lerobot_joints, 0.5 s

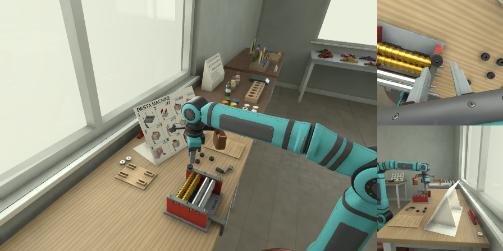R joints 8 -4 98 0 85 140, 616 -77 152, 1 0 -100, 53 -85 1, 35. Base. Camera 358 576 740, 34 -78 -53, -90 -43 6
{"j1.pos": 7.9, "j2.pos": -3.8, "j3.pos": 98.4, "j4.pos": 0.0, "j5.pos": 84.7, "j6.pos": 140.4, "grip.pos": 32, "forward.pos": 0.0, "left.pos": 0.0, "turn_left.pos": 0.0}

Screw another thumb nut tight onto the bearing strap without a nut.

{"j1.pos": 12.6, "j2.pos": -2.2, "j3.pos": 97.1, "j4.pos": 0.0, "j5.pos": 84.8, "j6.pos": 97.9, "grip.pos": 35, "forward.pos": 0.0, "left.pos": 0.0, "turn_left.pos": 0.0}
